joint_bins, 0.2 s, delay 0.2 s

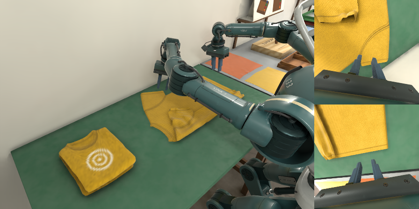R joints 101 31 -103 68 -74 93 -54, 550 -213 79, -13 -1 -99, 99 0 -13, 28. L joints 97 10 -99 51 90 -91 -9, 616 122 71, 8 17 -98, 75 64 17, 30. Torso joints 257. Base. Camera -35 699 638, 61 -50 -62, -65 -76 -1

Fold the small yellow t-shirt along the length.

127 127 129 126 126 124 127 65 127 123 126 120 123 128 100 69 128 128 128 128
